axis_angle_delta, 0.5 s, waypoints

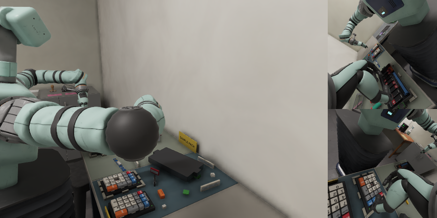R 335 -253 920, -8 -20 -98, -24 95 -18, 17, tips 14 19 91, 14 60 92, 5 37 62. L 361 198 955, 0 0 -100, 14 99 0, 17, tips 14 -19 91, 14 -60 92, 5 -37 62. Base. Camera 22 -784 1297, 64 71 -30, 75 -67 2

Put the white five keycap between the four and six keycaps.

right position: 6.2 -4.4 -1.1; rotation: -0.39 -0.05 -0.92 47.5; gripper: 1.7; thumb: 0.0 0.0 0.0; index: 0.0 0.1 0.0; middle: 0.0 0.0 0.0
left position: 0.0 0.0 0.0; gripper: 1.7; thumb: 0.0 0.1 0.0; index: -0.1 0.0 0.1; middle: 0.0 0.0 0.0
base: 0.0 0.0 0.0
